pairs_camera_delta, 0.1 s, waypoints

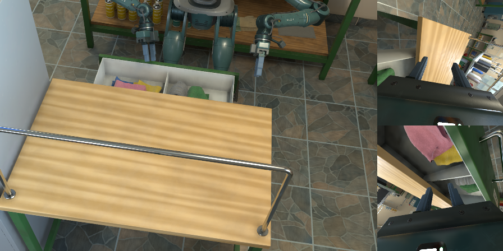R -171 -298 1958, 10 98 16, 50 -19 84, 39. L 282 -213 1788, -14 99 5, -2 4 -100, 60. Base. Camera 2210, 7 -61 -79

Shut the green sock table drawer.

R: position x=+5 y=-7 z=+8 rotation rx=-7.6 ry=-10.1 rz=-8.1 | L: position x=-1 y=+0 z=+0 rotation rx=+0.0 ry=+0.3 rz=+0.4 | base forward=+0 left=+0 turn_left=+0.0
